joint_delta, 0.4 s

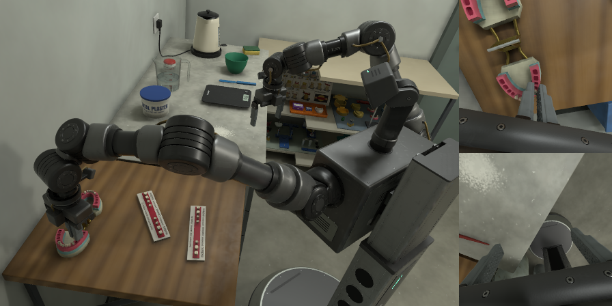R joints 149 -14 -130 90 -28 57 -154, 453 61 121, 0 0 -100, 0 -100 0, 110. L joints -18 129 -28 65 -58 54 12, 323 780 64, 0 0 -100, -92 -40 0, 7. Torso joints 570. Base. Camera -297 838 774, 61 -51 -61, -58 -81 10

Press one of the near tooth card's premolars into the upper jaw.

R500500500499500500500500 L501493495521522481463497 B500500500
